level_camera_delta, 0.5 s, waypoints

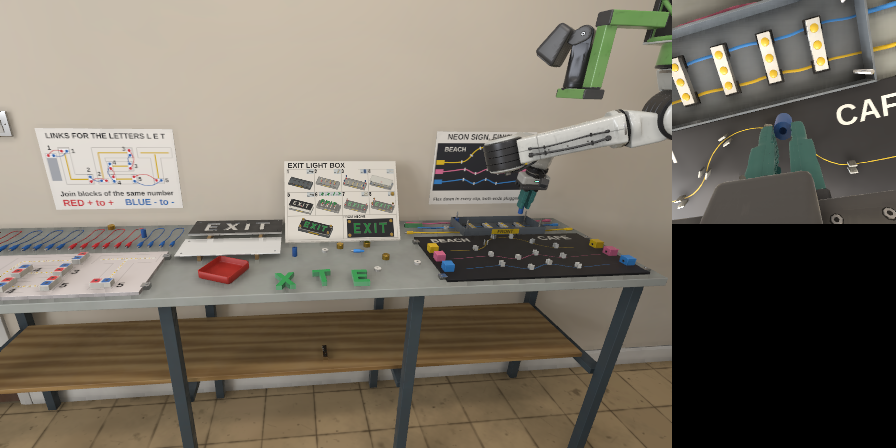R 704 404 1285, -2 98 21, 100 2 4, 15. Base. Camera 537, 1 36 93, 100 -2 0

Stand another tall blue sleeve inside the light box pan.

R501500499500500500485 B500421499
